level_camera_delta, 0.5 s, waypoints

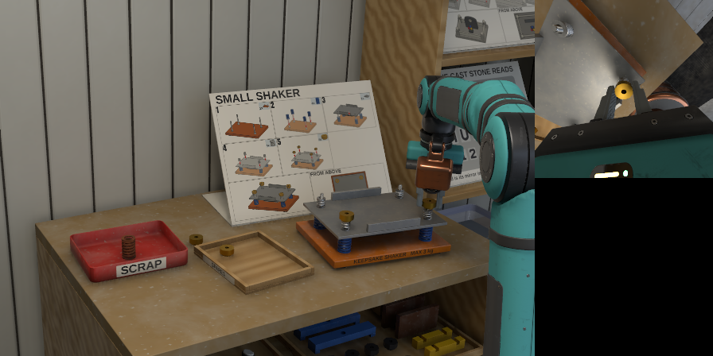R 359 652 1575, 0 100 0, 98 0 -20, 28. Camera 762, 1 36 93, 100 -3 0

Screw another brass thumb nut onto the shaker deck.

R500502500500581500472
